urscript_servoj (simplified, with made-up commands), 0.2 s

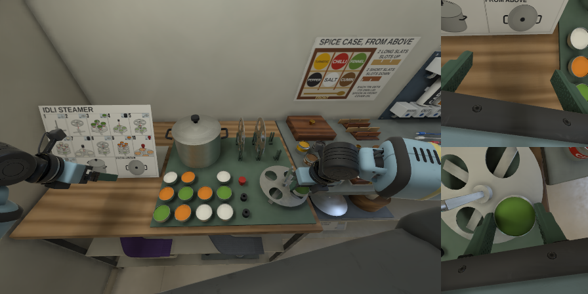R joints 94 78 -94 129 61 -72 69, 391 -357 82, 24 -5 -97, -20 -98 0, 54. L joints 52 47 -20 113 56 -89 9, 530 304 163, 46 -22 -86, -43 -90 0, 110. Torso joints 455. Base. Head -12 45. Camera 164 -17 573, 69 -15 -71, -21 -98 0
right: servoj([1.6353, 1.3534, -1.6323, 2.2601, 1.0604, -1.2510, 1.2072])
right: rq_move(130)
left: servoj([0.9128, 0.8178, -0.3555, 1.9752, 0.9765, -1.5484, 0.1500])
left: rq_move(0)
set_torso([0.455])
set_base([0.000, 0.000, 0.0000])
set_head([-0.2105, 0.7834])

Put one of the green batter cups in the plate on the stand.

right: servoj([1.6247, 1.3468, -1.6364, 2.2582, 1.0468, -1.2448, 1.2167])
right: rq_move(153)
set_base([0.000, 0.000, 0.0002])
